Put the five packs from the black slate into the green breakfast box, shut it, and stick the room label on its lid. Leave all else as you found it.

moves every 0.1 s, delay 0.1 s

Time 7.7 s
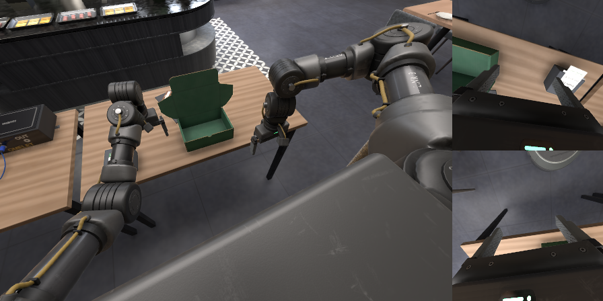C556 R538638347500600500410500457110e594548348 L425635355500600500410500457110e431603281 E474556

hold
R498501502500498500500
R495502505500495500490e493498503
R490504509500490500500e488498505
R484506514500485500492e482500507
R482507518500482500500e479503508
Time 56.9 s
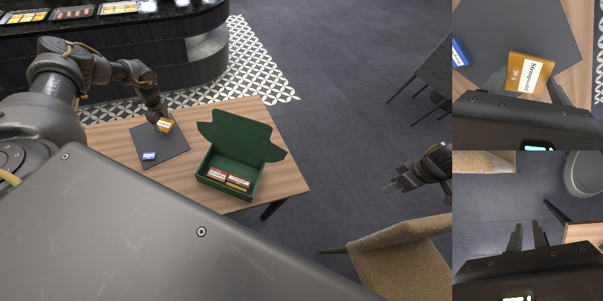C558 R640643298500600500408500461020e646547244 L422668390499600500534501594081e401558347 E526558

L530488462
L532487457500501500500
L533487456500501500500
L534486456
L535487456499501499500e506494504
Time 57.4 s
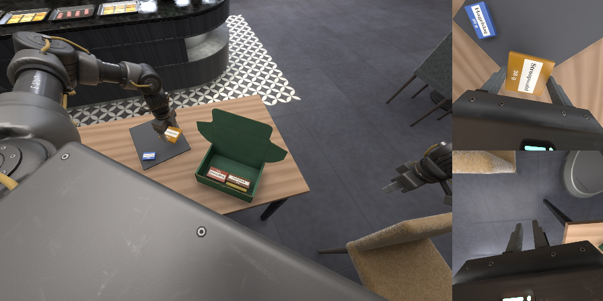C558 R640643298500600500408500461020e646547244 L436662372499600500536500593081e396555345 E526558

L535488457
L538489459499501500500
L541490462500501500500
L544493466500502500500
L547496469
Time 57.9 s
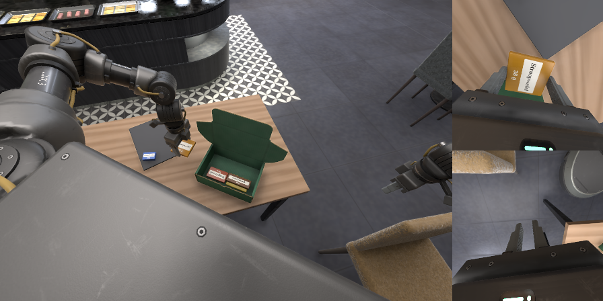C558 R640644298500600500408500461020e646547244 L457656348500600501537500593081e408555351 E526558

L550498473501501500500e554506517
L551500476501501499500e557505514
L550506479501501499500e557508510
L546515481501501499500
L531529487
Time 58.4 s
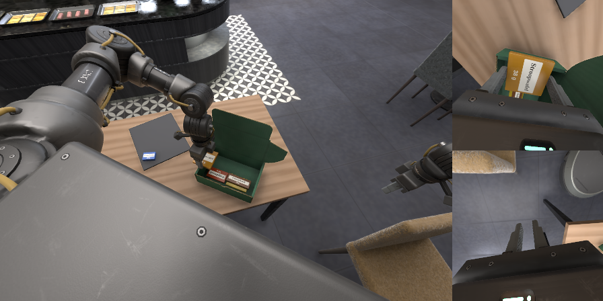C558 R640644298500600500408500461020e646547244 L481656336501600502539498592081e431558356 E526558

L516540494
L504541498
L500534500
L498523500
L499514500
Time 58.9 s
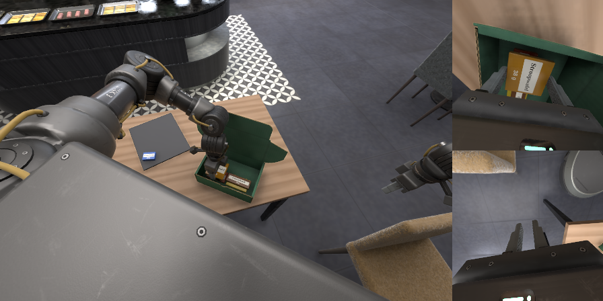C558 R640644298500600500408500461020e646547244 L490674332501600502540498592081e442573354 E526558

L500507500
L500502500501500500512
hold
L500499500500500500500
L500500500
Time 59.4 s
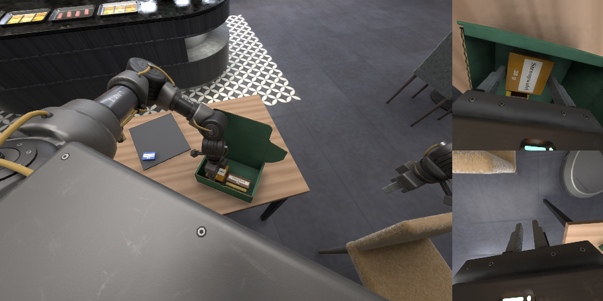C558 R640644298500600500408500461020e646547244 L489677332501600503540497592093e442575353 E526558

L500500500
hold
hold
L499494500
L499486500
L499474500e500480506
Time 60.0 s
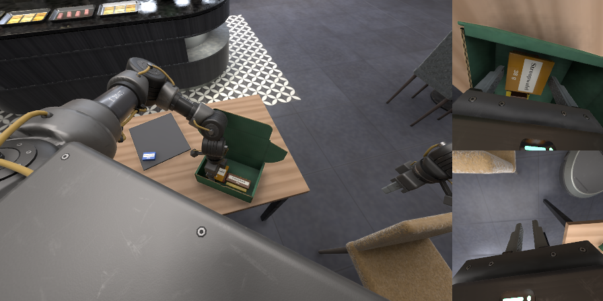C558 R640644298500600500408500461020e646547244 L489676332501600503540497592093e441574354 E526558

L498464501500499500500e498472508
L488458505500498500500
L476460509499496500500
L463474515499494501500
L453488518499492501500
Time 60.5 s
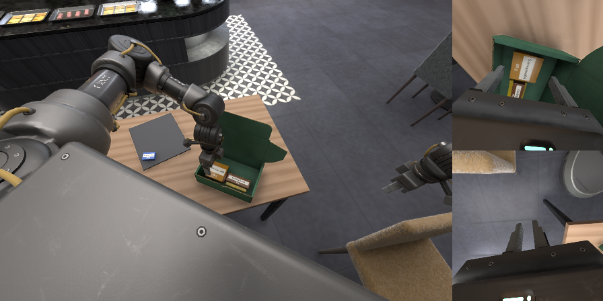C558 R640644298500600500408500461020e645547244 L484659334501600503537497593093e434561356 E526558

L449497519498492500500
L448499519498492500500e442489485
L449502517499491501500
L449505515500491501489
L448509512500491500500
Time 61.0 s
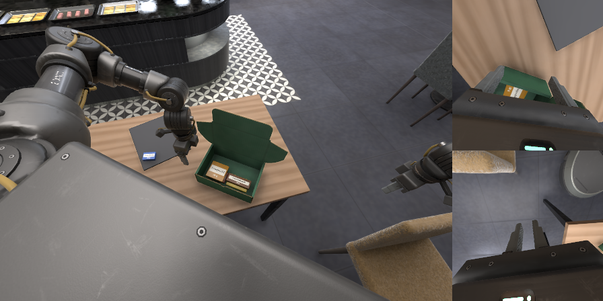C558 R640644298500600500408500461020e646548244 L456656345500600500521500598093e402556348 E526558

L447510511500492500481
L447512509500492500500
L448514508500492500492
L449515507500491500500
L449515507500491500492
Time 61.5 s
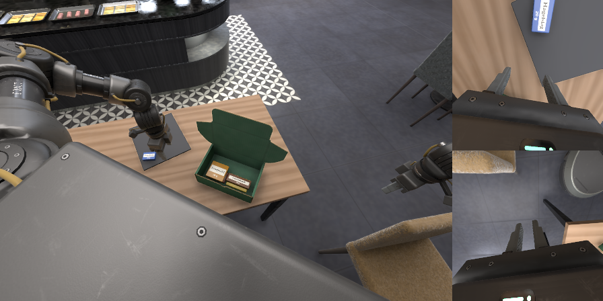C558 R640644298500600500408500461020e646548244 L432662350500600500508500600066e384556337 E526558

L453514506500492500500e479496481
L459512506500494500500
L470508505500495501500
L481505502500497501500
L492502501
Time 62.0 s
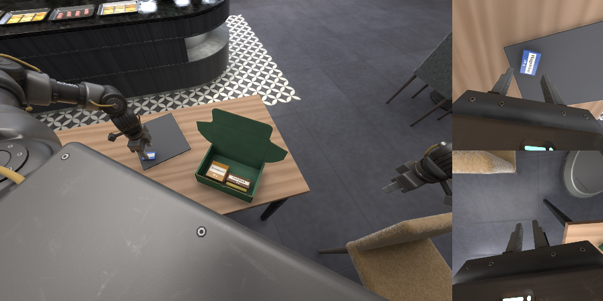C558 R640643298500600500408500461020e646547244 L409668353500600499495501600058e374555328 E526558

L497500500
hold
hold
hold
L501506500
L502512501501499500497
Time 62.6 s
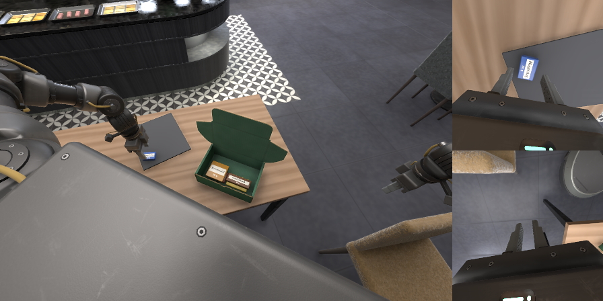C558 R640643298500600500408500461020e646547244 L407669353500600500494500600058e373555327 E526558

L501520500501499500496
L500524500
L500521500500500499497
L500515500
L500507500500500500497
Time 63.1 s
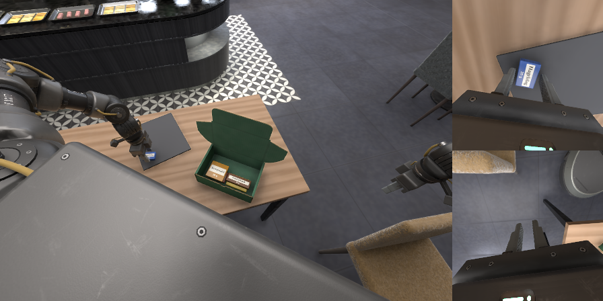C558 R640643298500600500408500461020e646547244 L407679353501600500493500600051e377560330 E526558

hold
L500500500500500500497
L500500500
L500500500500500500497
hold
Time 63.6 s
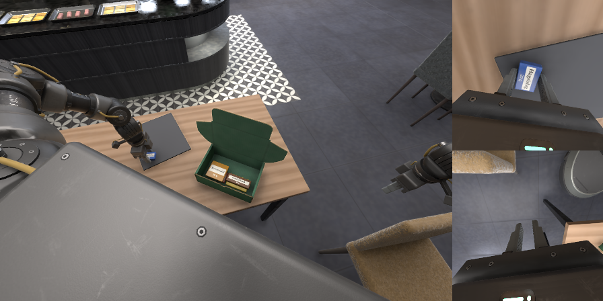C558 R640643298500600500408500461020e646547244 L407680353500600500493500600045e377561330 E526558

L500500500500500500497
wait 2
L500499500
L500495500
L500489500
L500480500
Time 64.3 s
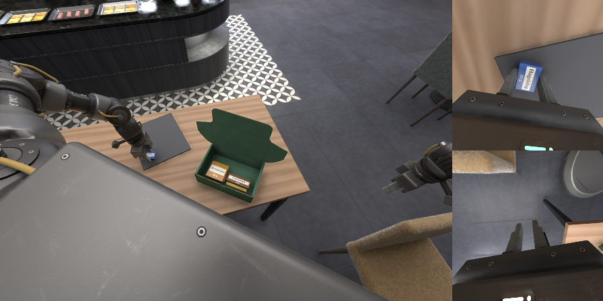C558 R640643298500600500408500461020e646547244 L407679353500600500493500600040e377560330 E526558

L500475499
L500478499
L500485500
L500492500
hold
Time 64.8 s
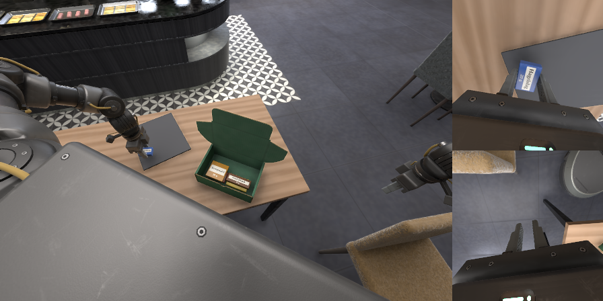C558 R640643298500600500408500461020e646547244 L407670354500600500493500600040e373556327 E526558

hold
hold
R498500501502498499500 L506498499500502500500
R494499503505495498508 L514496498500503500500
R490499505508491498500 L527492497500505500500
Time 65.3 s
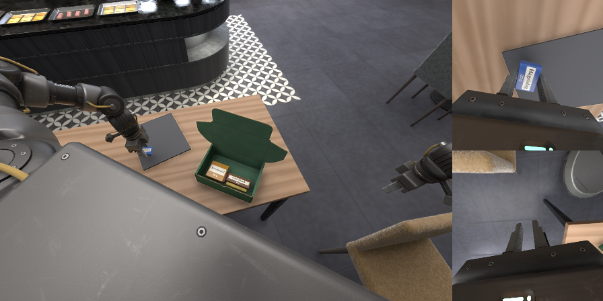C558 R640643298501600501408501460020e646547244 L408669353500600500494500600040e373556327 E526558

R487498507511488497514 L538489495500506501500e516498517
R485498508513487496500 L549486493500508500500e522498522
R485498509513487496506 L553484493500508500500e527498525
R484498508513486496500 L554484492500509500500e533499527
R483496509514486496506 L555485491500509500500
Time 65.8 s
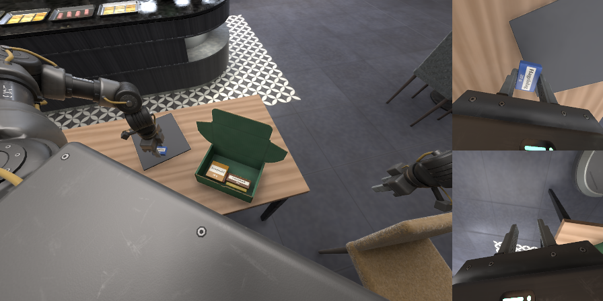C558 R633643302505598520418516444040e649548237 L428663350500600500505500600040e382555336 E526558

R484496508513487496500 L553487490500509500500
R483497508513486496506 L554488488500509500500
R483497508513486496500 L554491485500509500500
R483496509513486497507 L554493482500509500500e554503523
R483496508513487497500 L553496479501509500500e557502521
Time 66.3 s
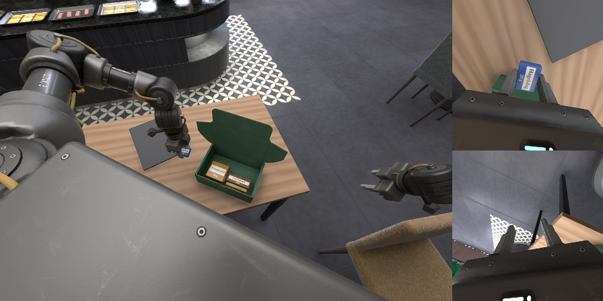C558 R624641307504590544436536432052e651552228 L457656344500600501522499598040e404556349 E526558

R483496507513487496506 L552498478501508500500
R482497507514486496500 L551502476501508500500
R482496507514486496506 L547508477501508499500
R482496507513486496500 L536523482500507499500
R482495508513487496506 L522535489500504500500
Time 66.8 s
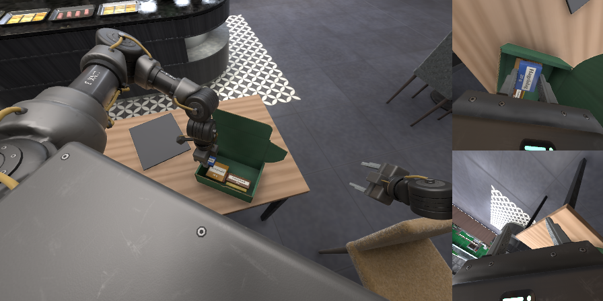C558 R615639311497577564457557430071e652558220 L483657333501600503536497593040e435560357 E526558

R481495508513487496500e499511491 L509538496e515526495
R481495508513486496508e499511493 L502532500
R481495507513486496500e498513494 L499523501
R482496505513487497500e498513495 L499515500
R486496504511490497500
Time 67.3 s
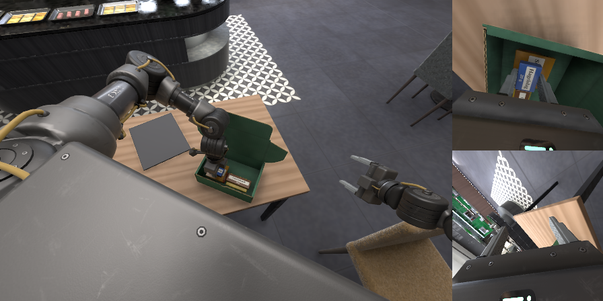C558 R606637315485562577478574437085e652564216 L489673330500600502540498592040e443572354 E526558

R491498503507493498500 L500502500500500499512
R495498502504496499500
L499500500500500500500
hold
hold
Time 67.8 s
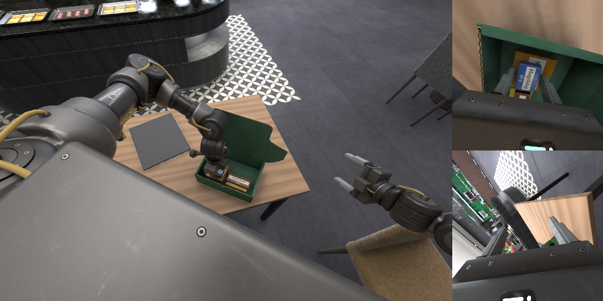C558 R601635316478553582488582444085e651567215 L489675330501600502540497592052e442573354 E526558

hold
R497500501502498499500 L501493500
R493500502504495498500 L501484500
R488498504508492498500 L500471501
R484496505511489497500 L498460502499500498500
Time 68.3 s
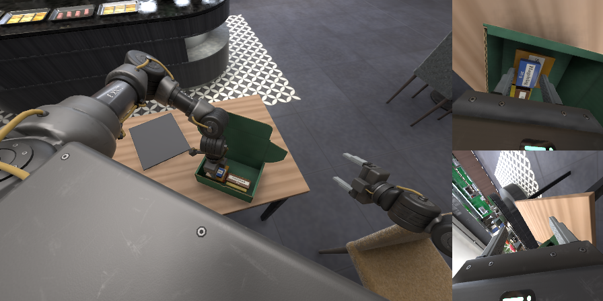C558 R599635317475550583492584447085e651568215 L489670330501600502540497592052e442571354 E526558

R481495505513487496500 L493456505497500493500
R481495505513486496500 L487460509494500488500
R479495504513486496500 L482469512492500485500
R479495505513486496500 L481478513492500483495
R480496505513487496500 L482484514492500482500
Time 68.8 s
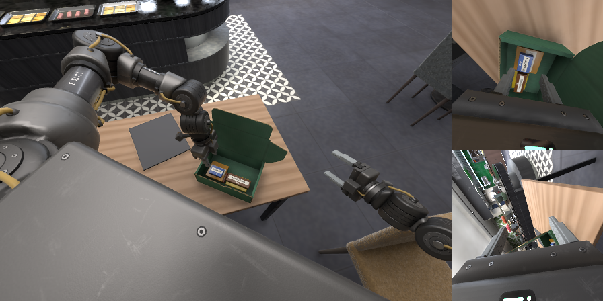C558 R589633320456532584510595470085e649575219 L483650335522597493539498592052e413558352 E526558

R482496504513487496500 L482486514492500482500e437492473
R482496503513487496500 L483486514492500482500e446493472
R481497503513486496500 L482486514492500482500
R481497504513486496500 L481486514493500482500
R481496504513486496500e494504519 L481485514493500482495
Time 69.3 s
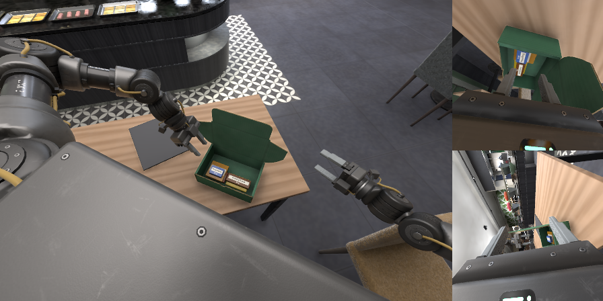C558 R580631322439518577521598494085e646579224 L474643342548585480539499592047e389556341 E526558

R481496503513487496500 L484485514492500483500
R481496503513487496500 L487484514492500483500
R482497503512487496500 L492482513492500482500
R483497503512487496500 L496480512492500482496
R482497503513486496500 L501479512492501483500
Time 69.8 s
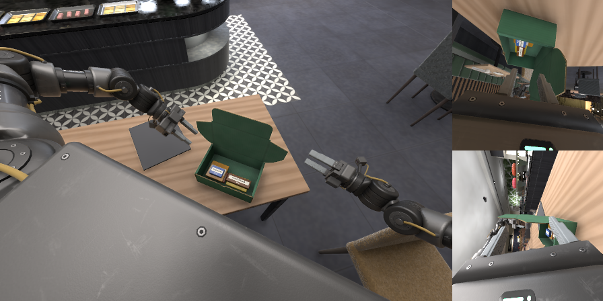C558 R569629324421506562526593525085e642581235 L467633349574560469539500592038e377556331 E526558

R481497503513486496500 L506477512492501483500
R482497502513487496500 L511476511492500482500
R483497502512487496500 L515475511492500482495
R487498501509490497500 L517474510492500483500
R491499501506493498500 L520473510492500483500
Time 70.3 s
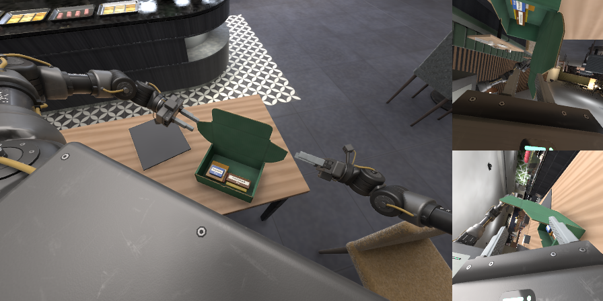C558 R561628325410500544524584549085e637583244 L472622355587533462540501592033e379559332 E526558

R496500500 L520472510493500482500
R499499500501499500500 L519474510493500483497
L514480508494499487500
L510485505496499490500
L504492503498500495500
